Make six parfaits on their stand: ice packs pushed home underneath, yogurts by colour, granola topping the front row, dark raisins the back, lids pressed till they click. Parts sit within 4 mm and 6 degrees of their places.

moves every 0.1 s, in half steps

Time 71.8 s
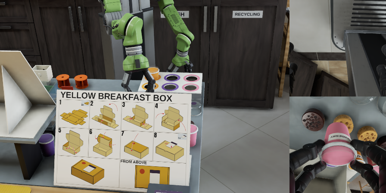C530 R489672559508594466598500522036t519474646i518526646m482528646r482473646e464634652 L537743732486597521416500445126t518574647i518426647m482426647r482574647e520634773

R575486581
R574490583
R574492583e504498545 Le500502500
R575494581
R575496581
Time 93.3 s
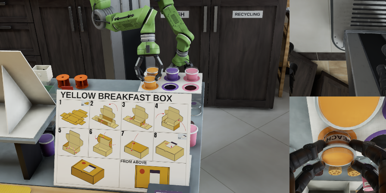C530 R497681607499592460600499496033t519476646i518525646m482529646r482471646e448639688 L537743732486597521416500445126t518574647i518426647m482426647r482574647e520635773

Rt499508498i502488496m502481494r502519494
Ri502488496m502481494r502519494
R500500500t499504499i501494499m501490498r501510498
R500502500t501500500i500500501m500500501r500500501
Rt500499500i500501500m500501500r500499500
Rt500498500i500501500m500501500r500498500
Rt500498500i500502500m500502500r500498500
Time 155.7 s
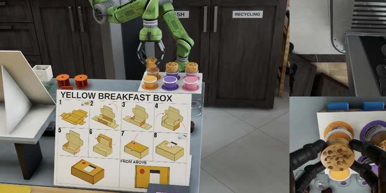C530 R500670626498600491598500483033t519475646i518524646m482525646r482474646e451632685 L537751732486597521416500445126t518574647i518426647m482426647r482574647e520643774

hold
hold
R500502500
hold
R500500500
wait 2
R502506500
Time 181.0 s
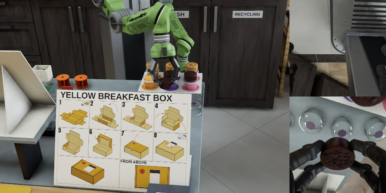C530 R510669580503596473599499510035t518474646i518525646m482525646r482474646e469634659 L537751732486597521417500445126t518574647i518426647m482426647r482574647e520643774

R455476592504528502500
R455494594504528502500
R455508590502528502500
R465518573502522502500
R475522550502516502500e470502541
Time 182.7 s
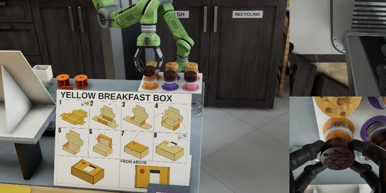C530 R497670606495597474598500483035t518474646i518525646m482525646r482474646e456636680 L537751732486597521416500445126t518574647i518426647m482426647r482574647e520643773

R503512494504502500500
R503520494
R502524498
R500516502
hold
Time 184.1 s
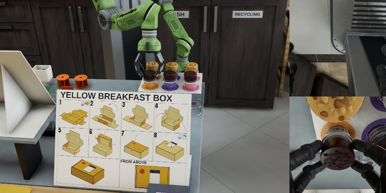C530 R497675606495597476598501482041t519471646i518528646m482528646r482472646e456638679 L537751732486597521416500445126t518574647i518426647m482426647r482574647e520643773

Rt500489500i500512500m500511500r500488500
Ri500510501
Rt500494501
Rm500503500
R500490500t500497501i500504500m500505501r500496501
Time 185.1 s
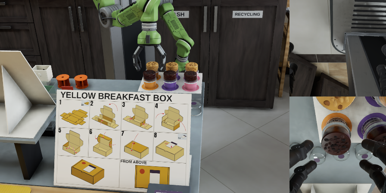C530 R497667605496597476599501485072t519456647i518544647m482543647r482457647e458634677 L537751732486597521416500445126t518574647i518426647m482426647r482574647e520643773

R518488464504472500500
R520492456504466500500
R522494454504464500500
R522498456504464500500
R520502458502464500500
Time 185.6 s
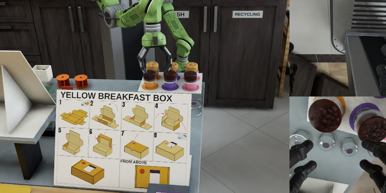C530 R504665593502598480598501517072t519456647i518544647m482544647r482457647e464631666 L537751732486597521416500445126t518574647i518426647m482426647r482574647e520643773

R520508456502466500500
R520512456502466500500
R522516456504464500500e518488460 Le500502500
R522526456504464500500e516490459
R520536456502464500500
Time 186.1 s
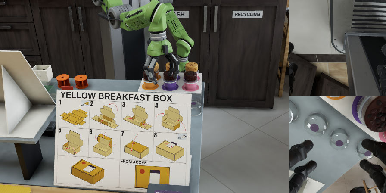C530 R510669581507599486587501549072t519456647i518544647m482544647r482457647e470629654 L537751732486597521416500445126t518574647i518426647m482426647r482574647e520643774

R520552460502468500500
R517570465502472500500
R512578475500480500500
R505568488498490498500
R500548498
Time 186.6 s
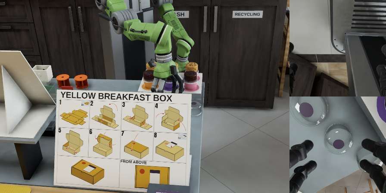C530 R515687573509599490574500567072t519456647i518544647m482544647r482457647e473632647 L537751732486597521416500445126t518574647i518426647m482426647r482574647e520643774

R500524504
R500506504498500500500
hold
hold
R500516502t500504500i500496500m500496500r500504500
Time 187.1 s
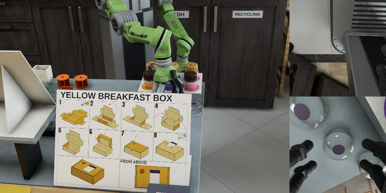C530 R515690573509599489574500567072t519456647i518544647m482544647r482457647e473633648 L537751732486597521416500445126t518574647i518426647m482426647r482574647e520643774

R502534502t500510500i500490500m500490500r500510500
R502538502t500512500i500488500m500488500r500512500
R500534500t500512500i500488500m500488500r500512500
R500520502t500512500i500488500m500488500r500513500
R498506502t500506500i500487500m500495500r500513500
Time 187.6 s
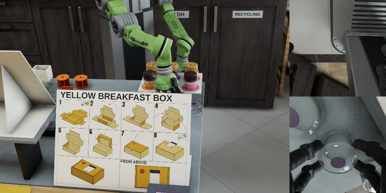C530 R515698573509599489574500567045t519470647i518531647m482532647r482470647e473636648 L537751732486597521416500445126t518574647i518426647m482426647r482574647e520643774

Rt500504498i500493498m500493498r500506498
Rt500510497i500484495m500483495r500515495
Rt500517494i500475491m500473491r500524491
Rt500518494i500475491r500526490
R500500502r500525491
hold
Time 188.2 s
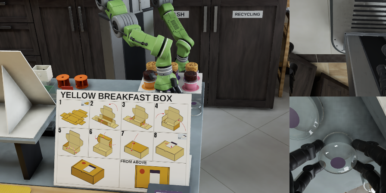C530 R515698573509599489574500567041t519472646i518529646m482529646r482472646e473636648 L537751732486597521416500445126t518574647i518426647m482426647r482574647e520643774

R500494502
R500472502
R500444502
R503416506500504500500
R509398513500508500500
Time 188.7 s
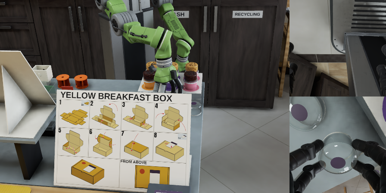C530 R515688574509599489575500566041t519472646i518529646m482529646r482472646e473633648 L537751732486597521416500445126t518574647i518426647m482426647r482574647e520643774

R515396528500516500500
R524402540502522500500e509462513 Le498500500
R533418553502530500500
R540436562502536500500
R542456566502538500500
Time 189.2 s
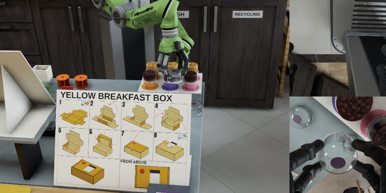C530 R522664586507599487588500547041t519472646i518529646m482529646r482472646e475626653 L537751732486597521416500445126t518574647i518426647m482426647r482574647e520643774

R542472566502538500500
R540484566502538500500
R540494566502538500500
R540500566500538500500
R540506564500538500500
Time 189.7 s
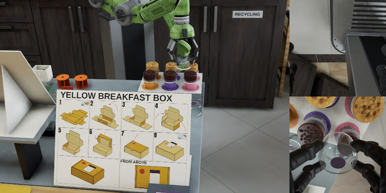C530 R533660604502599485599500513041t519472646i518529646m482529646r482472646e478627660 L537751732486597521416500445126t518574647i518426647m482426647r482574647e520643774

R540510564502536500500
R538514562502534500500
R531512551500530498500
R522510538500522498500
R510506521502510500500
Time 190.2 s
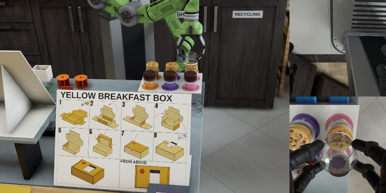C530 R542664618498599485599500484041t519472646i518529646m482529646r482472646e481629664 L537751732486597521416500445126t518574647i518426647m482426647r482574647e520643774

R501502506
hold
hold
hold
R502506500500500498500
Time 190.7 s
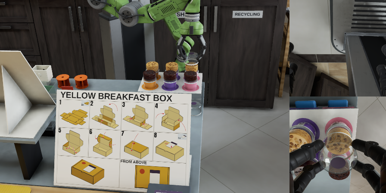C530 R542664619497599486598500483041t519472646i518529646m482529646r482472646e481629664 L537751732486597521416500445126t518574647i518426647m482426647r482574647e520643774

R502514500
R500528500500500498500
R500540500
R498538500
R498526500
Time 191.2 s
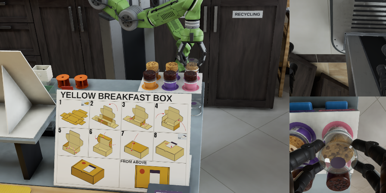C530 R543671619498599487598500483042t519472646i518529646m482529646r482472646e481634664 L537751732486597521416500445126t518574647i518426647m482426647r482574647e520643774

hold
hold
R500500502
hold
Rt499517495i501475492m501475492r501525492
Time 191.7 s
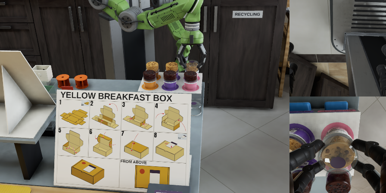C530 R543674619498599487598499483042t520472646i518529646m482530646r482471646e480635664 L537751732486597521416500445126t518574647i518426647m482426647r482574647e520643774

R498506500
R498514500
R498518500i501475492m501475492r501525492
R498524500i501475492m501475492r501525492
R498524500i501475492m501475492r501525492
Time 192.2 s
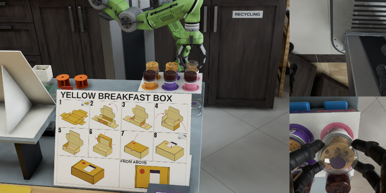C530 R543674619499599486598499482042t519472646i518529646m482529646r482471646e480636664 L537751732486597521416500445126t518574647i518426647m482426647r482574647e520643774

hold
hold
R498510500t500509498i500487497m500487497r500513497
R498498502t500501500i500500501m500500501r500501500
R498498500t500499500i500501500m500501500r500499500
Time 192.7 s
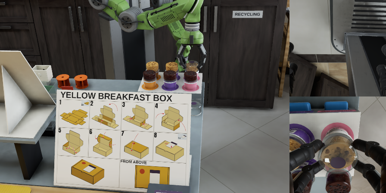C530 R543674619498599487598499483044t520471646i518530646m482531646r482470646e480636664 L537751732486597521417500445126t518574647i518426647m482426647r482574647e520643774

Rt500499500i500501500m500501500r500499500
Rt500498500i500501500m500501500r500499500
Rt500498500i500502500m500502500r500498500
Rt499491500i500508500m500508500r500491500
Rt499488500i500514500m500514500r500487500
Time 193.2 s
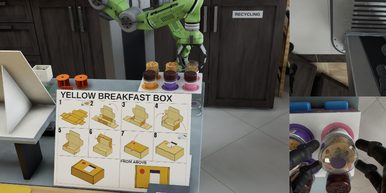C530 R542674619498599487598499483053t519466646i518534647m482535647r482466647e480636664 L537751732486597521416500445126t518574647i518426647m482426647r482574647e520643774

Ri500510500m500511500r500490500
Rm500505500
R498494500
R498474500
R498454500e504468496 Le498500500
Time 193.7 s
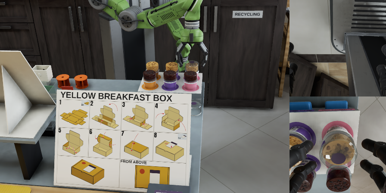C530 R542670619499599486598499483072t519456646i518544647m482545647r482456647e481634664 L537751732486597521416500445126t518574647i518426647m482426647r482574647e520643774

R496452498500498500500
R489462493500494500500
R472472477500484500500
R455478464500474502500
R444482456500468502500
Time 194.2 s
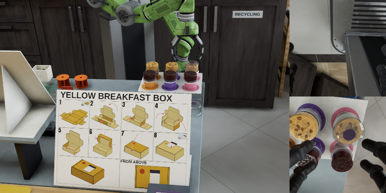C530 R536662613500599486600499497072t519456646i518544647m482545647r482456647e478628663 L537751732486597521416500445126t518574647i518426647m482426647r482574647e520643774

R438486452500464500500
R438490450500462500500
R438494450500464502500
R438500450498464502500
R440504450498464502500
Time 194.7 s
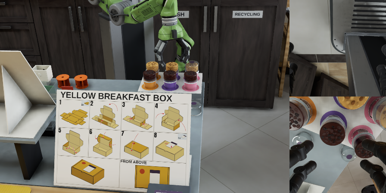C530 R521660600505599487596499529072t519456646i518544647m482545647r482456647e471627662 L537751732486597521417500445126t518574647i518426647m482426647r482574647e520643774

R440508450500464502500
R438514450500464500500
R438522452498464500500e483498488
R438532452498464502500e485502487
R440546452498464502500e487508485
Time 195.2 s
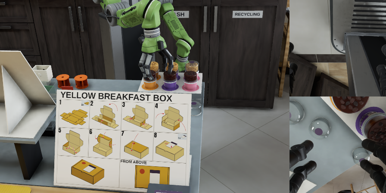C530 R503666585509599490578500562072t519456646i518544647m482545647r482456647e467627658 L537751732486597521417500445126t518574647i518426647m482426647r482574647e520643773

R444564454498466500500e487516485
R455580464498474500500
R468588473498480502500
R481576486
R492558495498496500500
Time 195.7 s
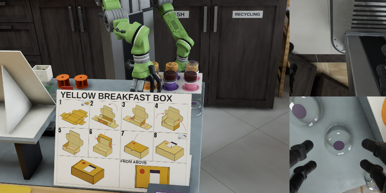C530 R494687577510599491565500576072t519456646i518544647m482545647r482456647e464632655 L537751732486597521416500445126t518574647i518426647m482426647r482574647e520644774

R500532500
hold
hold
R500498502
R500502502t500503500i500497500m500497500r500503500
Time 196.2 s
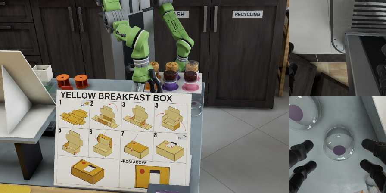C530 R494690577511599491565500576072t519456646i518544647m482544647r482456647e464634655 L537751732486597521416500445126t518574647i518426647m482426647r482574647e520644774

R502516502t500509500i500492500m500492500r500508500
R506532503t500512500i500488500m500488500r500512500
R506538503t500512500i500488500m500488500r500512500
R502534500t500511500i500488500m500488500r500512500
R500520500t500511500i500488500m500488500r500512500
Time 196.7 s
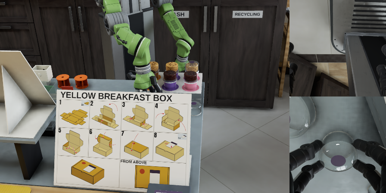C530 R495697577511599491565500576044t519471647i518531647m482531647r482470647e464636656 L537751732486597521416500445126t518574647i518426647m482426647r482574647e520644774

R500508502t500502500i500495499m500495499r500504499
Rt500508497i500485496m500486496r500512496
Rt500515494i500476492m500477492r500522492
Rt500518495i500475492m500475492r500525492
Rt499517495
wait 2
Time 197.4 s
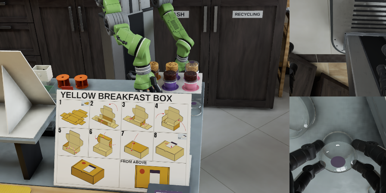C530 R495698577511599491565500576040t519473646i518529646m482529646r482472646e464637656 L537751732486597521416500445126t518574647i518426647m482426647r482574647e520644774

R500476502
R502448502
R508418503500504500500
R513402507500510500500
R524398518500518500500
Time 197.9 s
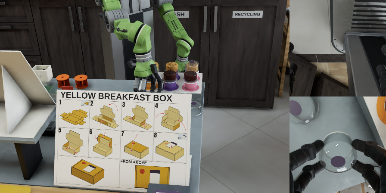C530 R497682578511599490567500574040t519473646i518529646m482529646r482472646e465632656 L537751732486597521416500445126t518574647i518426647m482426647r482574647e520644774

R533404529502524500500
R538422542502530500500
R542438548502534500500
R539456554502536500500e506484523
R535470558502538500500e502490526
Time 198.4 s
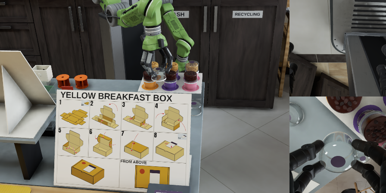C530 R506663589507599487585500552040t519473646i518529646m482529646r482472646e467627660 L537751732486597521416500445126t518574647i518426647m482426647r482574647e520643774

R533480559502538500500e500498526
R531488559500536500500e500502524
R531494559500536500500e498504524
R528500561502538500500e496504522
R526504561502536498500e496504522
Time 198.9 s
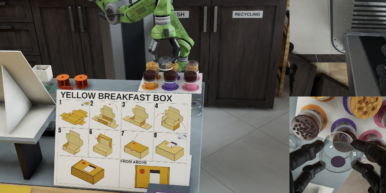C530 R514660605502599486598501519040t519473646i518529646m482529646r482472646e466628668 L537751732486597521416500445126t518574647i518426647m482426647r482574647e520643774

R526506561502536498500
R524510561502536500500
R523512558500534500500
R518512546500528500500e495500514
R513508533502520500500e495496510
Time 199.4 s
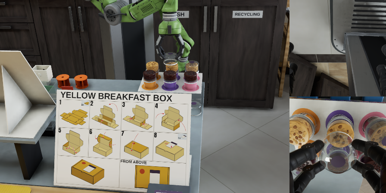C530 R520663620498599485599500487040t519473646i518529646m482529646r482472646e464629673 L537751732486597521416500445126t518574647i518426647m482426647r482574647e520643774

R506506519502512500500e498498504
Re498502502
R500500500
hold
R500500500500498498500
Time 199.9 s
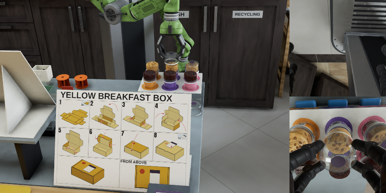C530 R521663623497599486598501482040t519473646i518529646m482529646r482472646e464629673 L537751732486597521416500445126t518574647i518426647m482426647r482574647e520643773

R502506498
R504514498502500498500
R502528498
R500538500
R500536500
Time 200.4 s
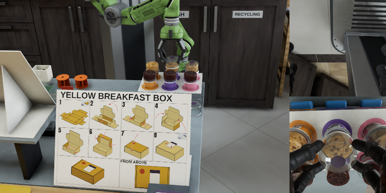C530 R522668623498599487598500482041t519472646i518529646m482529646r482472646e464633673 L537751732486597521416500445126t518574647i518426647m482426647r482574647e520643773

R500526500
hold
hold
hold
R500508500
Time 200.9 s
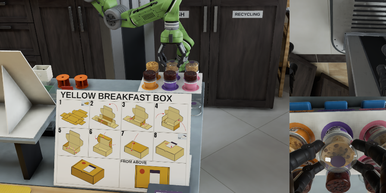C530 R522673623498599487598500482041t519472646i518529646m482529646r482471646e464635673 L537751732486597521416500445126t518574647i518426647m482426647r482574647e520643773

R500516500
R500518502
R498524500
R498524500
hold
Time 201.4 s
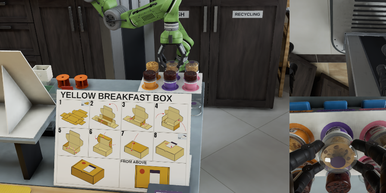C530 R522674623499599486598499482041t519472646i518529646m482529646r482471646e464636673 L537751732486597521416500445126t518574647i518426647m482426647r482574647e520643773

R500522500
hold
R500520500t500513497i500482495m500482495r500519495
R500510500t500504499i500494499m500494499r500507499
R498498500t500499500i500501500m500501500r500500501
R500498500i500501500m500501500r500499500
R500498500t500498500i500501500m500501500r500499500
